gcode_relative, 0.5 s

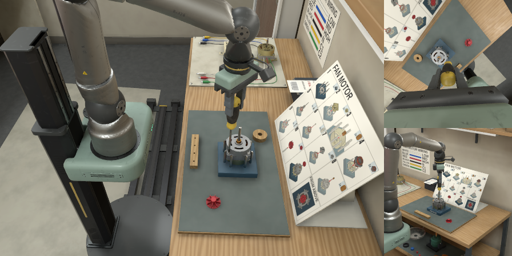R 412 -81 265, 1 -2 -100, -67 -74 1, 31. Base. Camera 342 -717 802, -5 72 -69, 100 5 -2

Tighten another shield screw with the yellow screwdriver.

G91 G1 X0.6 Y3.5 Z-0.1 A0.3 B0.3 C59.6 S21.7
